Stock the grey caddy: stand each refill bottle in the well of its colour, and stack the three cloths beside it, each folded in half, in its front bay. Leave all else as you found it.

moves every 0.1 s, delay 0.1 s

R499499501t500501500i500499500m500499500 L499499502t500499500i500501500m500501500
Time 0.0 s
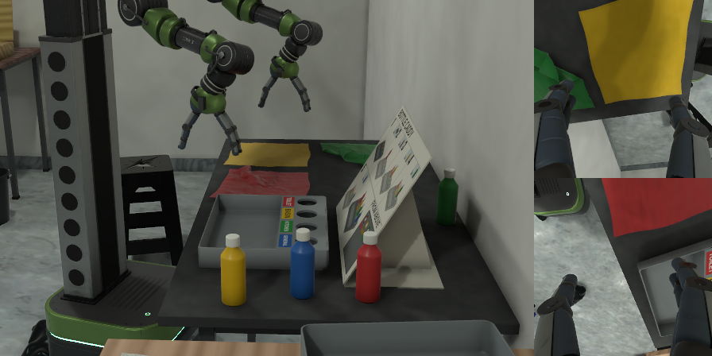C519 R465627689500600500595500468126t500425646i512574647m488574647e420545739 L516627805500600500405500532126t500575645i512426647m488426647e466539845

R502497496500501498500t500509500i500491500m500491500 L501499496500502498500t500491500i500509500m500509500
R506495488500502496500t500512500i500488500m500488500 L504498489501506496500t500488500i500512500m500512500
R516491478500505493500t500511500i500489500m500489500 L514495489502513493500t500489500i500511500m500511500
R528487469500510489500t500510499i500490499m500490499 L525492498502521492500t500489500i500511500m500511500
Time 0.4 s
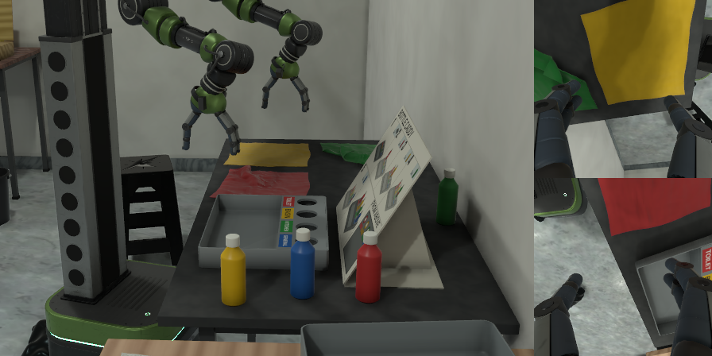C519 R467626685504600500594497466108t500436646i512562647m488562647e421543736 L518627802504600501408503538109t500564646i512438647m488438647e467537842

R541483475500519488500t500511500i500489500m500489500 L535490515501527493500t500489500i500511500m500511500
R550479491499529488500t500511500i500489500m500489500 L540490533501529495500t500489500i500511500m500511500
R553477516499536492500t500512500i500488500m500488500 L541489547501530497500t500489500i500511500m500511500
R551477537498539495500t500511500i500489500m500489500 L541488555501529499500t500489500i500511500m500511500
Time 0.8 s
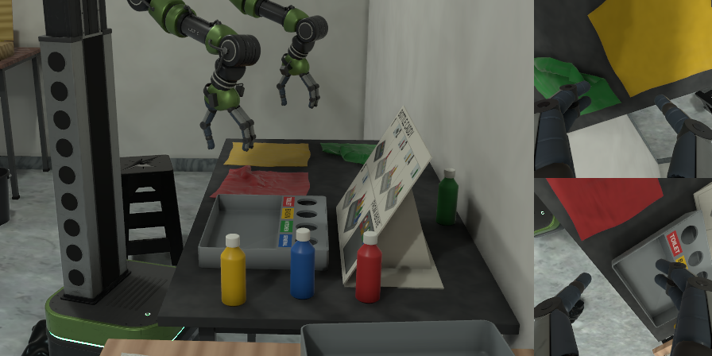C519 R483620679516599496579485441082t500450646i512549647m488549647e429533729 L531624809510599500424508565083t500551646i512450647m488450647e472534843

R547479550499540498500t500505500i500496500m500496500 L537484558501530500500t500489500i500511500m500511500
R542482556500541499500t500505500i500496500m500496500 L533480558501531500500t500496500i500503500m500503500
R538484556501542500500i500496500m500496500 L528475557501532500500t500498500i500503500m500503500
R533486556502542501500t500501500i500499500m500499500 L522470556502533500500t500496499i500504499m500504499
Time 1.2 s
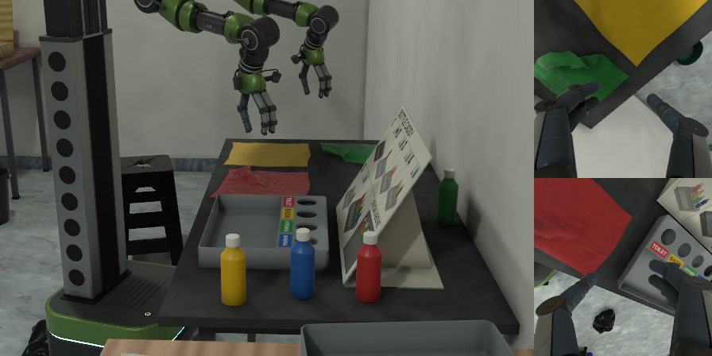C519 R501614698512598487538483409067t500457646i512542647m488542647e431537738 L545617830509599496456508589066t500542646i512459647m488459647e472538852

R528487555503542501500t500508499i500494499m500494499 L516465555502533500500t500489498i500509499m500509499
R524488555503542501500t500501500i500499500m500499500 L510461555503532500500t500496500i500503500m500503500
R520490554504542501500t500507499i500494499m500494499 L504457554504532500500t500502500i500499500m500499500
R516491554504542501500t500499500i500500501m500500501 L499454552504531500500t500505501
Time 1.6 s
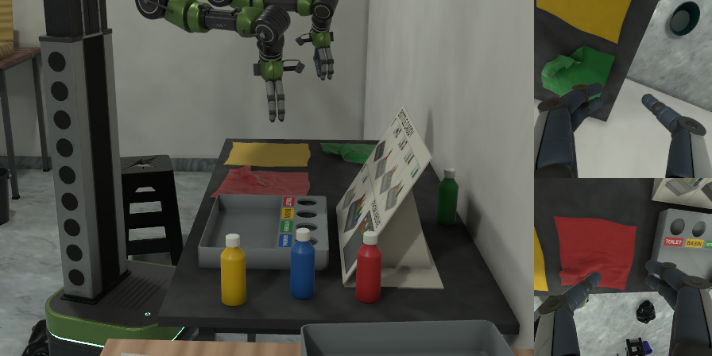C519 R509610713505599486498486401061t500461645i512539646m488539646e430542747 L550606845508600495487506599056t500537645i512463646m488463646e466545861

R512492553505542500500i500501500m500501500 L496453550504530500500
R510493552505542500500i500502500m500502500 L496454547504529500500
R509493551505542499500 L496460540503526500500
R509493550505542499500 L497469531503520500500
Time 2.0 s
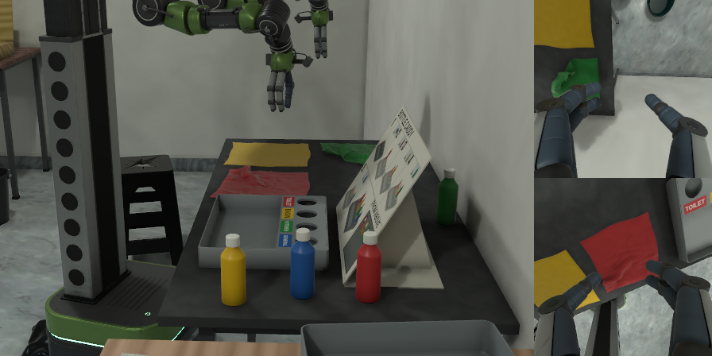C519 R513608731498599490452490413062t500460645i512539646m488539646e426548756 L549591861507600497521502598061t500540646i512462646m488462646e460551868

R509493551505542498500 L498480520502513500500
R510493551505542498500 L498490511
R509493550504541497500
R509493549504540497500
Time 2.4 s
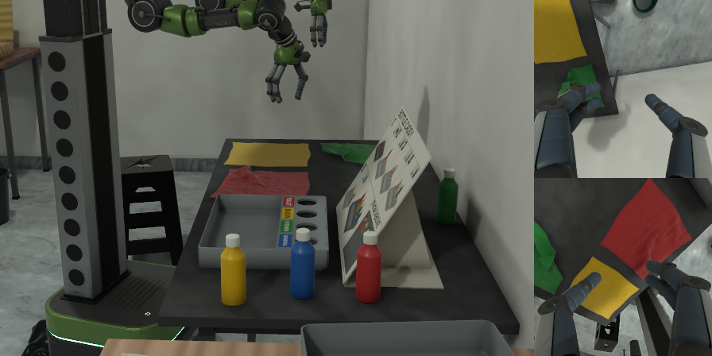C519 R518606749497600497413496450062t500460645i512539646m488539646e421552764 L549586867506600498532500595061t500540646i512462646m488462646e458552870

R507494543503535496500
R505495534503528497500
R503497522502519498500
R501498511
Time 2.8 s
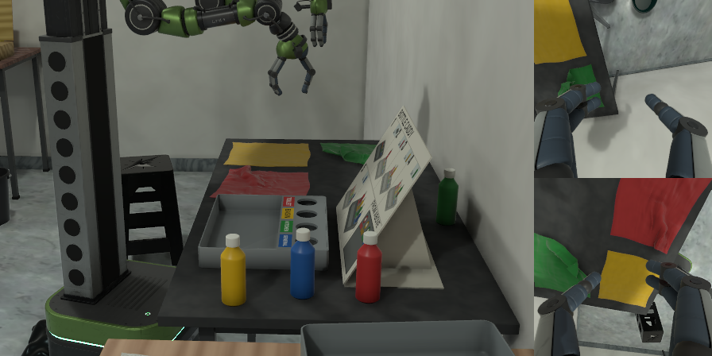C519 R520604760500600500403499478062t500460645i512539646m488539646e418555770 L549586867506600498532500595061t500540646i512462646m488462646e458552870

R500499504
hold
hold
hold
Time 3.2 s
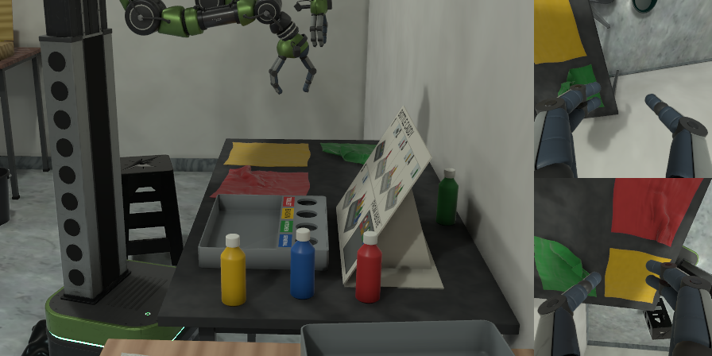C519 R520604761500600500402500481062t500460645i512539646m488539646e417555770 L549586867506600498532500595061t500540646i512462646m488462646e458552870

hold
hold
R498499500 L498498500
R497499500 L497498499
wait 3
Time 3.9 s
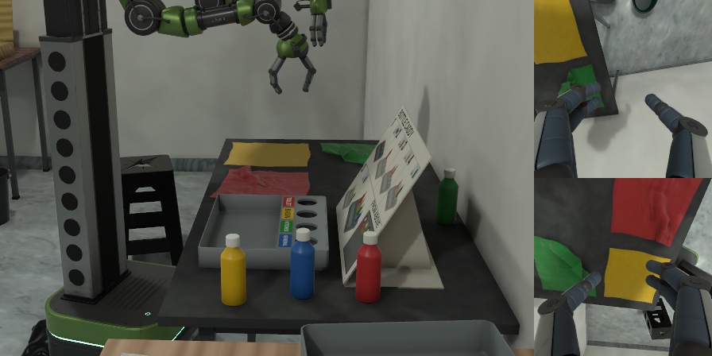C519 R520604761500600500402500481062t500460645i512539646m488539646e417555770 L549585866506600498532500595061t500540646i512462646m488462646e458552870

hold
B501499500
B504495499
R499499499 L499499500 B509490497
B514485496
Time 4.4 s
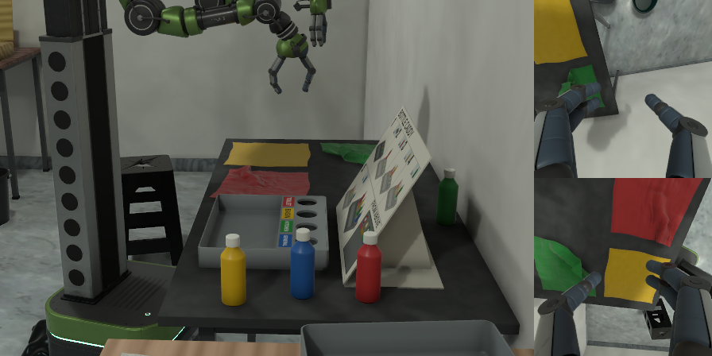C519 R520604760500600500402500481062t500460645i512539646m488539646e418555768 L549585865506600497532500595061t500540646i512462646m488462646e459552868

B519481495
B523476494
B527471493
B530466492
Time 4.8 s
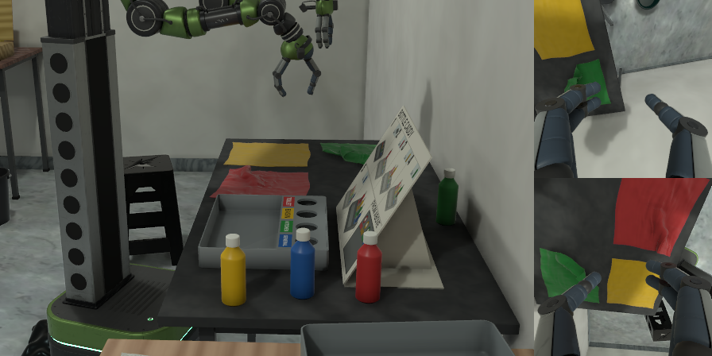C519 R524604746500600500402500483062t500460645i512539646m488539646e422555755 L555585851506600498534500594061t500540646i512462646m488462646e465552854

B534463491
B537460489
B540456488
B542453488
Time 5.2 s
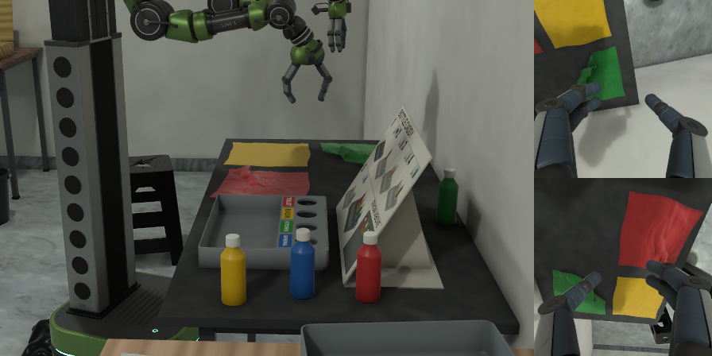C519 R530604723500600500401500485062t500460645i512539646m488539646e429555733 L564585827506600497536500593061t500540646i512462646m488462646e475552831

B545450488
B548448487
B549446486
B550445486
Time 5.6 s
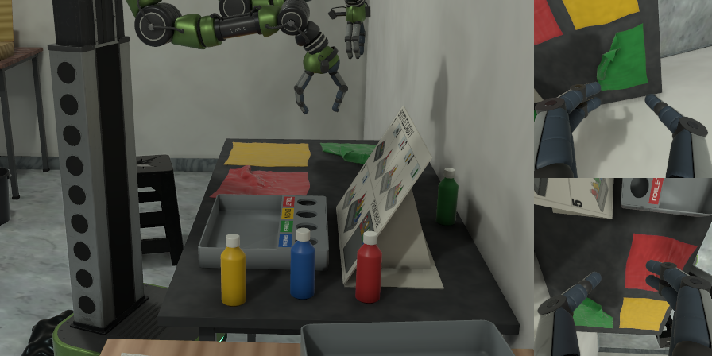C519 R538604686500600500401500490062t500460645i512539646m488539646e436555705 L576585789506600497540500592061t500540646i512462646m488462646e486552800

B551444486
B552444486
B551444485
B551444485
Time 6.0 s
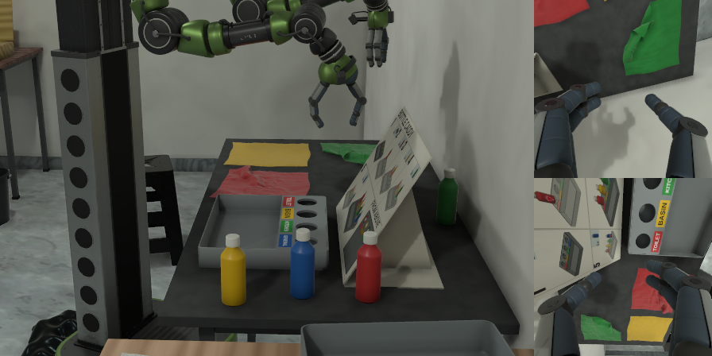C519 R543604655500600500400500493062t500460645i512539646m488539646e443555673 L585585756506600497543500590061t500540646i512462646m488462646e496552767

B550445486
B549446487
B547448487
B545450487
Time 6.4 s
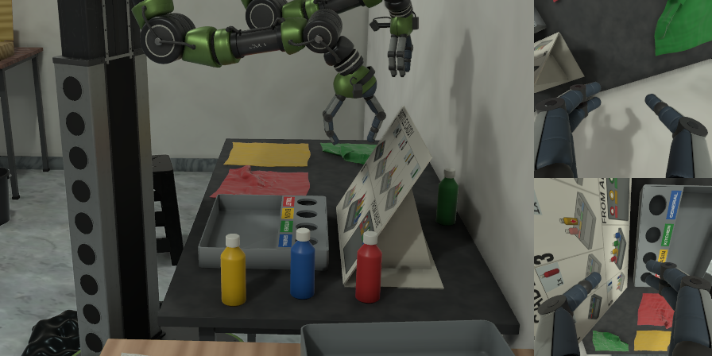C519 R548604620500600500400500497062t500460645i512539646m488539646e448555642 L594585719506600497547500588061t500540646i512462646m488462646e505552734

B543453488
B540456489
B537460490
B534463490
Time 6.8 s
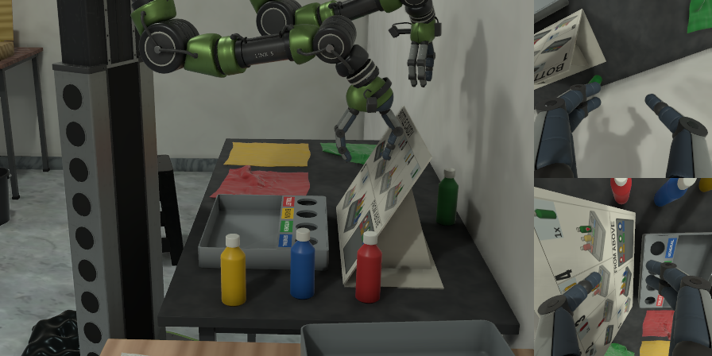C519 R551604590500600500400500501062t500460645i512539646m488539646e452555617 L600585687506600497550500587061t500540646i512462646m488462646e512552707

B531467491
B526471493
B522476494
B518481495
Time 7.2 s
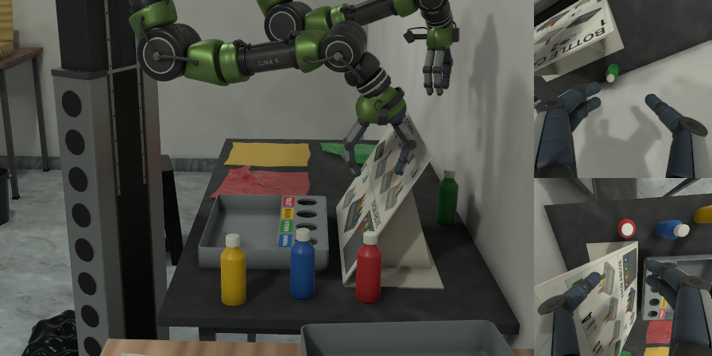C519 R552604569500600501400500503062t500460645i512539646m488539646e453555600 L603585665506600497552500585061t500540646i512462646m488462646e516552688

B514485496
B509490498
B504495499
hold
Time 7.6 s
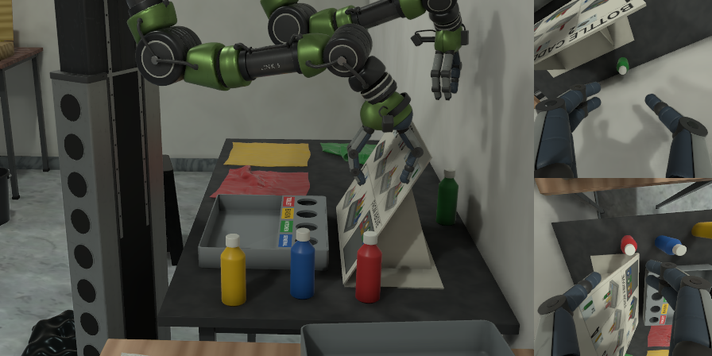C519 R552604560500600501400500504062t500460645i512539646m488539646e454555594 L604585656506600497553500585061t500540646i512462646m488462646e517552681

hold
hold
hold
hold
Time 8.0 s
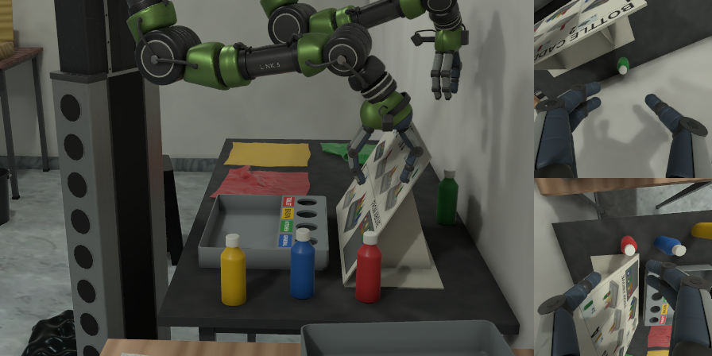C519 R552604561500600500400500504062t500460645i512539646m488539646e454555594 L604585657506600496553500585061t500540646i512462646m488462646e517552681

hold
hold
hold
hold
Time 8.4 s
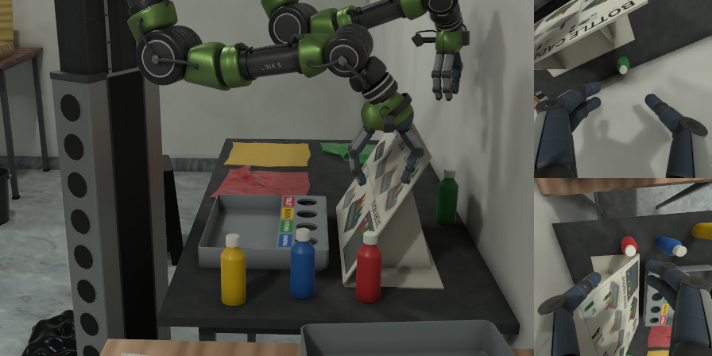C519 R552604560500600500400500504062t500460645i512539646m488539646e454555594 L605585656506600496553500585061t500540646i512462646m488462646e517552681

hold
hold
hold
R497506499 L498507499
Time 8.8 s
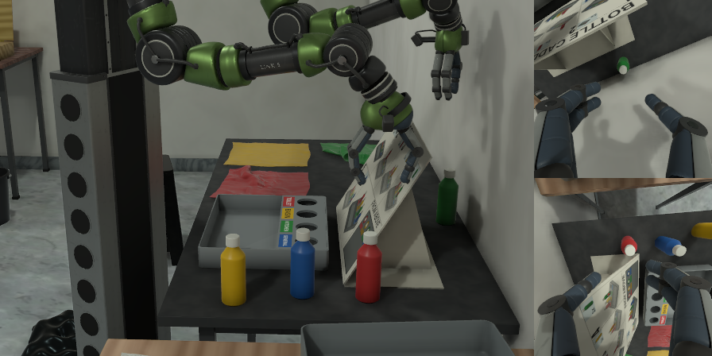C519 R552604561500600500400500504062t500460645i512539646m488539646e454555594 L604585657506600496553500585061t500540646i512462646m488462646e517552681

R494513499 L497516499
R490523499500501500500 L495530498500501500500
R488529499 L494540497
R488529499 L494548497
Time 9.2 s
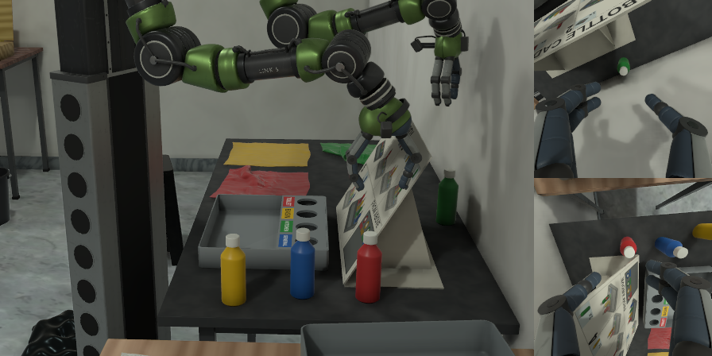C519 R550611560500600500400500505062t500460645i512539646m488539646e452556594 L604594656505600496554500584061t500540646i512462646m488462646e515553682

R491524499500501500500 L494549496500501499500
R494514499 L495542497
L495532498500501499500
L497518499
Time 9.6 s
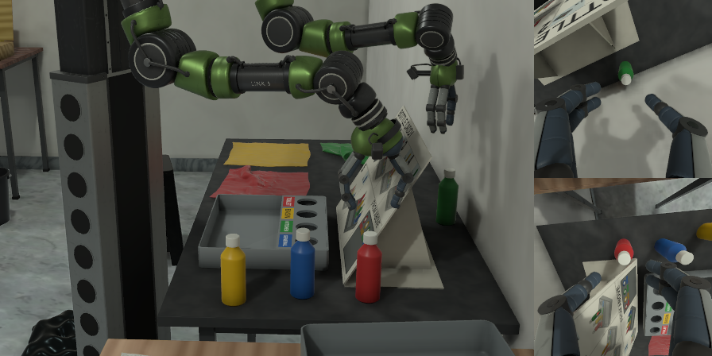C519 R548617560499600500400499505062t500460645i512539646m488539646e451556594 L602607655506600497554500584061t500540646i512462646m488462646e513554683

hold
hold
hold
R499509499 L504505501
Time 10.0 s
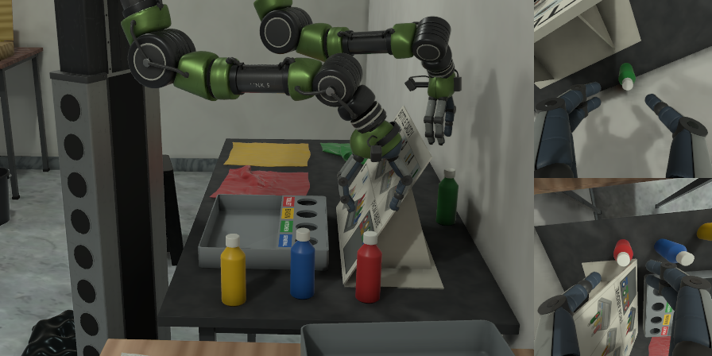C519 R548617560500600500400499506062t500460645i512539646m488539646e450557595 L602611655506600496554500584061t500540646i512462646m488462646e512554683

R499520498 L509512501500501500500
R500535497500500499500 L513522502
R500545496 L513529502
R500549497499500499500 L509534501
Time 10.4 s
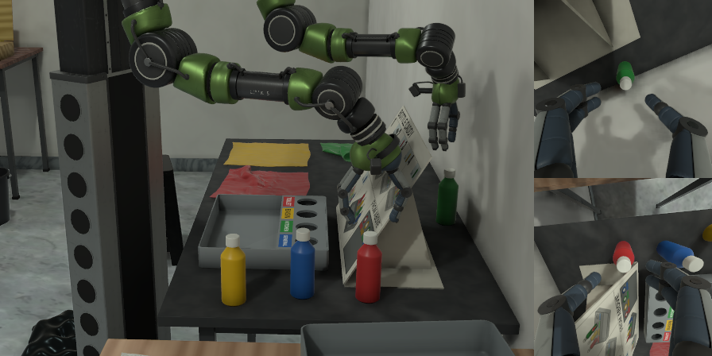C519 R548627559500600500400500506062t500460645i512539646m488539646e452556594 L606617655506600497555500583061t500540646i512462646m488462646e516553682

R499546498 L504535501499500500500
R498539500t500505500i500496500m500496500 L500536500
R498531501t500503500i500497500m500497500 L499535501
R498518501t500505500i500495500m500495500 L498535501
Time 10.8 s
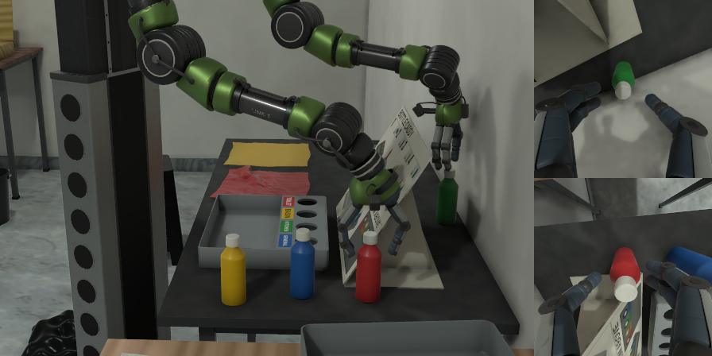C519 R548642559500600500400500506056t500463645i512537646m488537646e456554592 L607631655505600496555501583061t500540646i512462646m488462646e519551680

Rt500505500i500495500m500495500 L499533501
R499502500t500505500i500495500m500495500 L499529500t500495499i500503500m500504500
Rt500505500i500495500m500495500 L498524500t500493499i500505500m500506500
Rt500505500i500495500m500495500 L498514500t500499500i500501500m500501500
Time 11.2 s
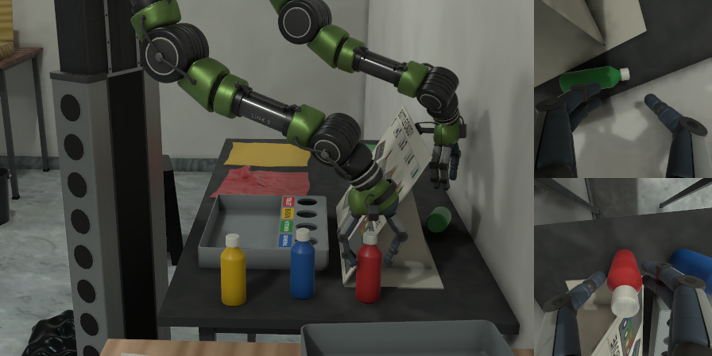C519 R548643559500600499400500506047t500468645i512532646m488532646e457553591 L607640655505600496555501583056t500536645i512464646m488464646e524548678

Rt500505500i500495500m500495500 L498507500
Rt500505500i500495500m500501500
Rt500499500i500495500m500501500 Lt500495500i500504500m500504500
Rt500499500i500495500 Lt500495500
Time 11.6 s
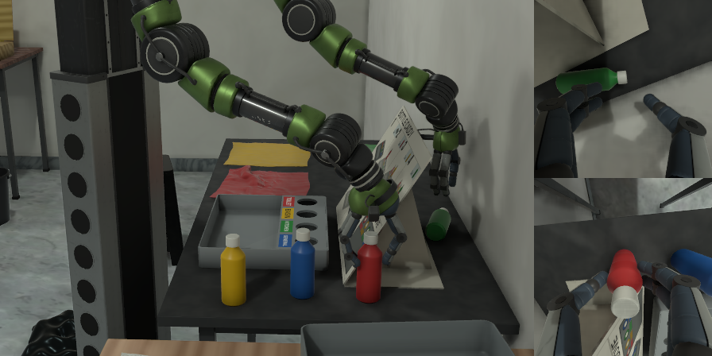C519 R548643558500600499400500506040t500472646i512527647m488531647e457553591 L607642655506600496555500583056t500537646i512464646m488464646e525547677

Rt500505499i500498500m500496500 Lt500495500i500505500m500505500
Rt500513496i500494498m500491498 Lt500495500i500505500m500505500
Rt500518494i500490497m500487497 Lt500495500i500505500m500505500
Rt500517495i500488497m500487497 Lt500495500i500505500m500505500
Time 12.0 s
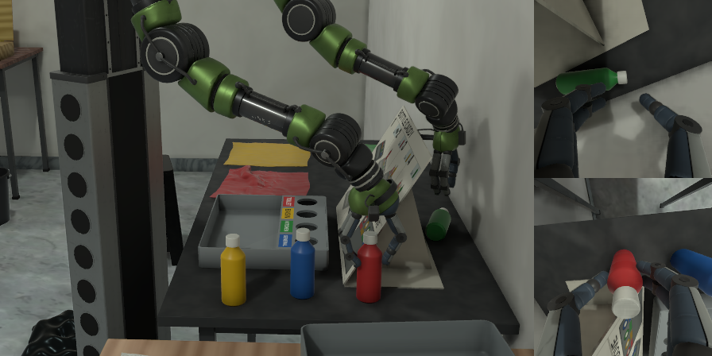C519 R548643558500600499400500506036t500474644i512526646m488530647e457553591 L607642655506600496555500583042t500529646i512471646m488471646e525547677

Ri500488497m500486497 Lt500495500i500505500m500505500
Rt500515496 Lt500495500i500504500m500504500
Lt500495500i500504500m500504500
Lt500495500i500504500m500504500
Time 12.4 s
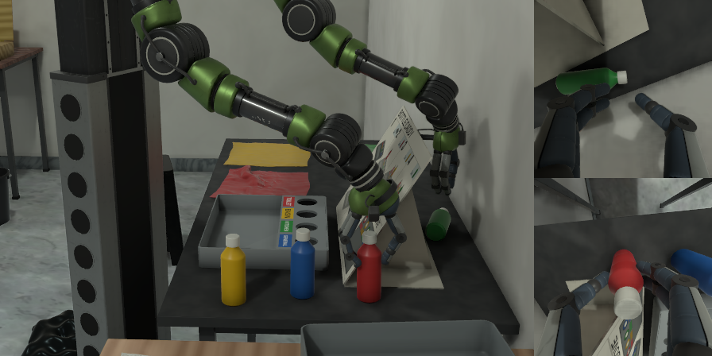C519 R548643558500600499400500506036t500475645i512526646m488530647e457553591 L607642655506600496555500583032t500524646i512475646m488475646e525547677

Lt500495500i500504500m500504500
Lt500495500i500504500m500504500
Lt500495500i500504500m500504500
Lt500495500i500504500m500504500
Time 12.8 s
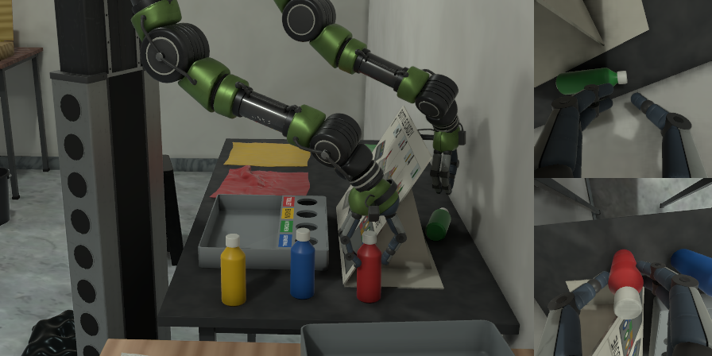C519 R548643558500600499400500506036t500475645i512526646m488530647e457553591 L607642655506600496555500583020t500517646i512480646m488480646e525547677

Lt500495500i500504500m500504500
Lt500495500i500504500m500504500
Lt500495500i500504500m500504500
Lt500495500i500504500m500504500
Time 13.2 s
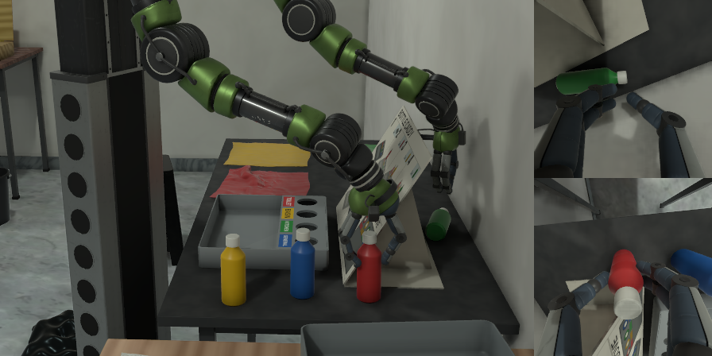C519 R548643558500600499400500506036t500475645i512526646m488530647e457553591 L607642655506600496555500583011t500512646i512484646m488484646e525547677

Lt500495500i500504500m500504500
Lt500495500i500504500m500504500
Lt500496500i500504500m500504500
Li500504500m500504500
